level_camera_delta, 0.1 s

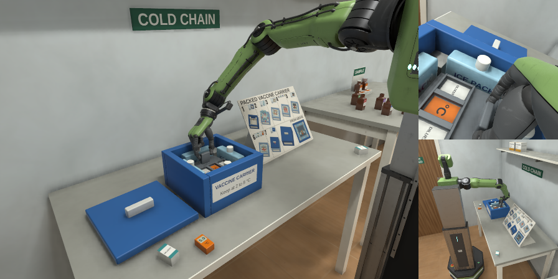R -32 424 874, 15 97 -19, -79 0 -62, 26, tips 15 18 124, 14 74 126, 6 45 63, -10 43 56. Base. Camera 548, -1 39 92, 100 4 0

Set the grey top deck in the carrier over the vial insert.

R500500500500500500508t500494500i500506500m500499506r500498505 B500500500
